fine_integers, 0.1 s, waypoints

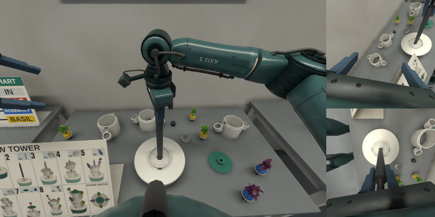R 406 -4 335, 0 0 -100, 97 24 0, 24. L 425 322 444, 57 -48 -67, -82 -38 -42, 110. Base. Camera 113 -4 625, 75 -4 -66, -5 -100 0
40592,-420,33507,-19276,-24743,-6,2414,42469,32211,44388,22450,-17205,12664,11000,0,0,0

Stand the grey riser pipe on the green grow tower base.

40461,-268,32965,-19365,-24626,-33,0,42483,32175,44397,22451,-17207,12662,11000,-38,31,8
